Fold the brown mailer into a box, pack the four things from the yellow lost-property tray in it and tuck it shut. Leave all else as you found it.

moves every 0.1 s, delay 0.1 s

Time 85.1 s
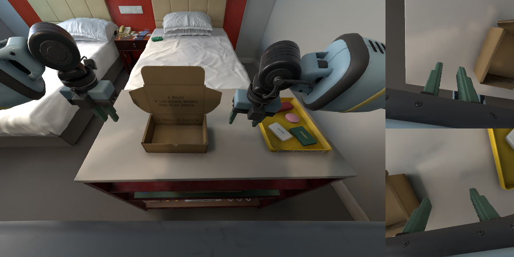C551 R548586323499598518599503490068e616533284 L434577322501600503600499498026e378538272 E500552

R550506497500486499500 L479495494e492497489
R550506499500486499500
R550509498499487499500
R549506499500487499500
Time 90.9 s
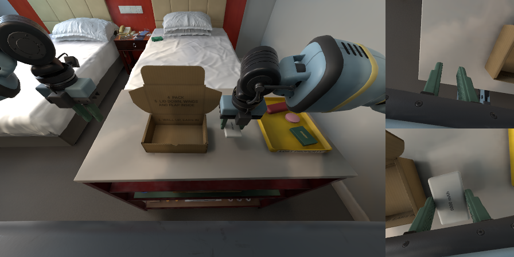C551 R533587320501599517600499499052e607533290 L427575320500600501600500498026e373536265 E500552

R445500505501500501500
R445501507
R445500507e447497511
R446500507
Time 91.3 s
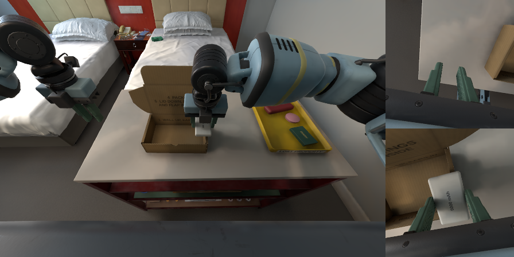C551 R508587322501598517600500498052e584533298 L427575320500600501600500498026e373536265 E500552

R448503506500500500500
R459517505
R472533504
R487545503
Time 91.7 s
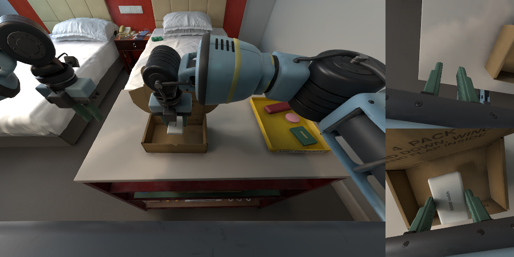C551 R486590324501599517600499498052e562534300 L427575320501600501600499498026e373536265 E500552

R498549502
R502538501 L500500500
R501521500
R500509500
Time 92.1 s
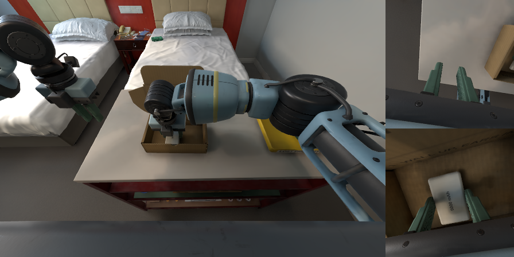C551 R483608325501599517600500498052e558544300 L426575320501600501600500498026e373536265 E500552

hold
hold
R501500500500500500510
R501500500500500500509
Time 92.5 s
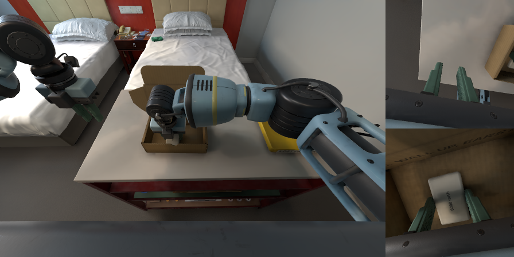C551 R483611325500598517600500498052e558545300 L426575320501600501600499498026e373536265 E500552

hold
hold
R500496500
R500477500
